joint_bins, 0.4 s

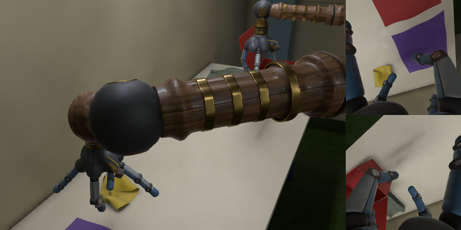R joints 93 76 -90 107 76 -93 2, 518 -624 259, 1 -1 -100, 98 20 1, 45, tips 0 -32 178, 145 0 158, 0 33 178, -145 0 158. L joints 50 93 -113 96 90 -66 -23, 697 314 188, 0 0 -100, -37 93 0, 67, tips 0 44 179, 146 0 158, 0 -43 178, -145 0 158. Torso joints 453. Base. Camera 136 910 870, 42 -77 -47, -89 -46 -4

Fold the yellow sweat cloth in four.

114 125 122 152 125 126 128 33 128 129 128 127 128 129 128 126 128 129 128 129 118 124 128 121 127 127 139 91 128 128 128 128 128 128 128 128 128 128 128 128 128 128 128 128
